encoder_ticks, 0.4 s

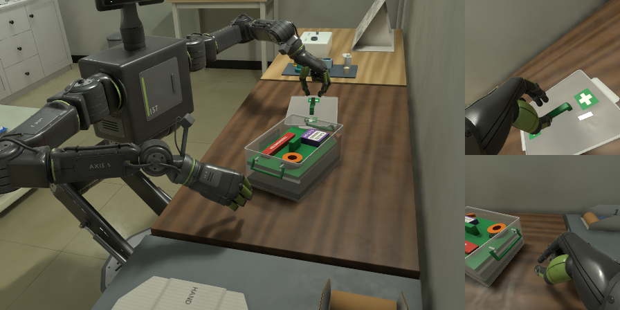R joints 92 75 -97 120 75 -30 63, 482 -195 839, 8 61 -79, 99 2 12, 0, tips 15 37 124, 16 57 126, 6 44 75, -10 40 66, -21 39 59. L joints 88 92 -77 128 66 -78 58, 399 398 853, 1 0 -100, -94 -33 -1, 24, tips 15 -27 124, 24 -67 125, 6 -67 125, -10 -40 66, -22 -39 60. Torso joints 238. Base. Camera 928 -879 1396, -49 72 -49, 84 53 -6
3094,2899,942,3409,2898,1708,2763,0,15,37,124,16,57,126,6,44,75,-10,40,66,-21,39,59,3051,3090,1174,3508,2797,1163,2706,24,15,-27,124,24,-67,125,6,-67,125,-10,-40,66,-22,-39,60,238,0,0,2048

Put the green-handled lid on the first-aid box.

3094,2899,942,3409,2898,1708,2763,0,15,37,124,16,57,125,6,44,74,-10,40,66,-21,39,60,3006,3103,1141,3525,2741,1214,2744,17,15,-31,124,24,-63,125,6,-62,125,-10,-40,66,-21,-39,59,238,0,0,2048
